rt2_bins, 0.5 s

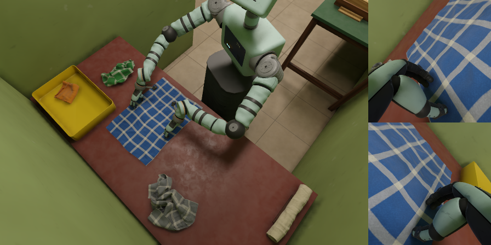R 653 -86 15, 0 1 -100, 93 38 1, 46, tips 13 10 104, 18 69 105, 4 69 105. L 554 168 15, 0 0 -100, -93 -37 0, 46, tips 13 -10 105, 18 -69 105, 3 -68 105. Base. Camera 697 606 1178, -19 -36 -91, -90 44 1

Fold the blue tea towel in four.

0 128 128 124 128 128 128 109 128 128 128 128 128 128 128 128 128 128 128 125 128 128 128 111 128 128 128 128 128 128 128 128 128 128 128 128
